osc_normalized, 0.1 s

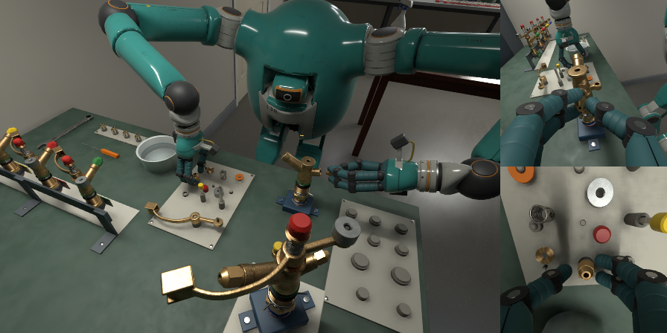R 474 -151 32, -1 -1 -100, 100 -1 -1, 27, tips 0 -22 145, 12 21 147, -12 21 147. L 444 202 152, -3 -94 -34, -97 11 -21, 3, tips 0 10 145, 12 -9 147, -12 -11 146. Base. Camera 881 174 537, -67 -27 -69, -39 92 2

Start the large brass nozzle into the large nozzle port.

[0.003, -0.001, -0.003, 0.000, 0.000, 0.000, 0.65, 0.000, 0.000, 0.000, 0.000, 0.000, 0.000, 0.000, 0.000, 0.000, 0.000, 0.000, 0.000, 0.000, 0.000, 0.000, 1.00, 0.000, 0.000, 0.000, 0.000, 0.000, 0.000, 0.000, 0.000, 0.000, 0.000, 0.000, 0.000]
